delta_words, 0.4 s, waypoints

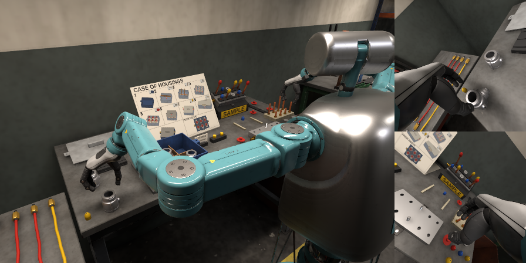R 459 431 1154, 0 100 -1, -56 1 83, 45, tips 15 16 124, 21 77 126, 4 76 125. L -291 500 601, 0 100 1, 97 0 23, 58, tips 15 -10 124, 21 -83 126, 4 -83 125. Base. Camera 1463, 0 47 88, 100 0 0

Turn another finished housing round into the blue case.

R right 0 close 1t500500500i500500500m500500500 L right 2 down 26 tipaway 0t500500500i500500500m500500500 B500500500
